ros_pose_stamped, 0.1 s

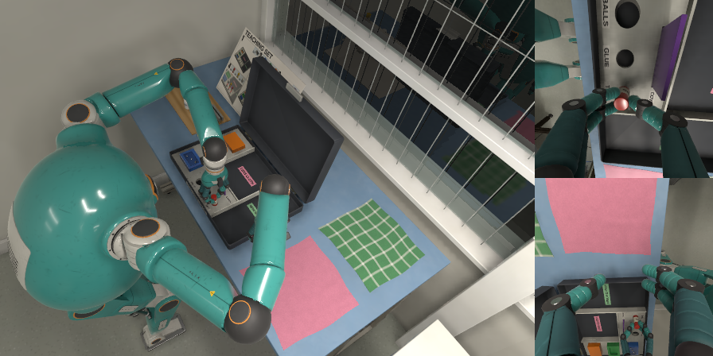R 385 -319 176, 1 0 -100, -100 0 -1, 50, tips 0 -34 145, 12 33 147, -12 33 147. L 355 -48 57, -6 -1 -100, 100 -1 -6, 10, tips 0 14 145, 12 -13 146, -12 -14 146. Base. Camera 42 -706 1129, 38 47 -80, 83 -55 7
right_pose: {position: {x: 0.3847, y: -0.3189, z: 0.1762}, orientation: {x: -0.706, y: 0.708, z: -0.001, w: 0.003}}
right_gripper: {position: 0.0500}
right_thumb: {thumb_x: 0.0000, thumb_y: -0.0343, thumb_z: 0.1452}
right_index: {index_x: 0.0115, index_y: 0.0329, index_z: 0.1467}
right_middle: {middle_x: -0.0115, middle_y: 0.0329, middle_z: 0.1467}
left_pose: {position: {x: 0.3552, y: -0.0483, z: 0.0572}, orientation: {x: -0.711, y: -0.703, z: 0.024, w: 0.015}}
left_gripper: {position: 0.0104}
left_thumb: {thumb_x: 0.0000, thumb_y: 0.0137, thumb_z: 0.1450}
left_index: {index_x: 0.0115, index_y: -0.0131, index_z: 0.1465}
left_middle: {middle_x: -0.0115, middle_y: -0.0144, middle_z: 0.1463}
base: {forward: 0.0000, left: 0.0000, turn_left: 0.000}

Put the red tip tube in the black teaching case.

right_pose: {position: {x: 0.3849, y: -0.3190, z: 0.1760}, orientation: {x: -0.706, y: 0.708, z: -0.001, w: 0.003}}
right_gripper: {position: 0.0501}
right_thumb: {thumb_x: 0.0000, thumb_y: -0.0350, thumb_z: 0.1454}
right_index: {index_x: 0.0115, index_y: 0.0332, index_z: 0.1467}
right_middle: {middle_x: -0.0115, middle_y: 0.0332, middle_z: 0.1467}
left_pose: {position: {x: 0.3552, y: -0.0483, z: 0.0536}, orientation: {x: -0.711, y: -0.703, z: 0.024, w: 0.015}}
left_gripper: {position: 0.0000}
left_thumb: {thumb_x: 0.0000, thumb_y: 0.0062, thumb_z: 0.1420}
left_index: {index_x: 0.0115, index_y: -0.0066, index_z: 0.1444}
left_middle: {middle_x: -0.0115, middle_y: -0.0082, middle_z: 0.1443}
base: {forward: 0.0001, left: -0.0002, turn_left: 0.000}
